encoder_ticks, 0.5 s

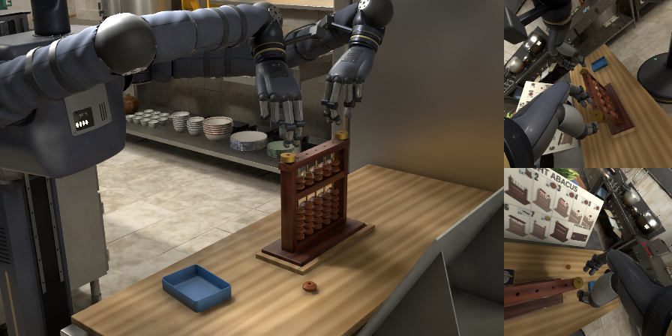R joints 110 -4 -96 73 80 -110 120, 549 47 266, 0 0 -100, 65 -76 0, 40, tips 15 19 124, 23 74 126, 6 74 125, -10 41 66, -22 39 60. L joints 86 35 -58 61 109 -103 -66, 590 219 266, 0 0 -100, 16 99 0, 40, tips 15 -19 124, 23 -74 125, 6 -74 125, -10 -40 66, -22 -39 60. Torso joints 646. Base. Camera 1025 -986 614, -44 83 -34, 89 46 -3
3305,1998,955,2880,2963,799,3419,40,15,19,124,23,74,126,6,74,125,-10,41,66,-22,39,60,3030,2449,1391,2739,3287,876,1293,40,15,-19,124,23,-74,125,6,-74,125,-10,-40,66,-22,-39,60,646,0,0,2048

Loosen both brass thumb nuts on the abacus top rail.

3267,2005,937,2907,2936,824,3439,7,15,33,124,23,61,126,6,60,125,-10,41,66,-21,39,60,2981,2465,1393,2773,3272,914,1288,7,15,-31,124,23,-62,125,6,-63,125,-10,-40,66,-21,-39,60,647,0,0,2048
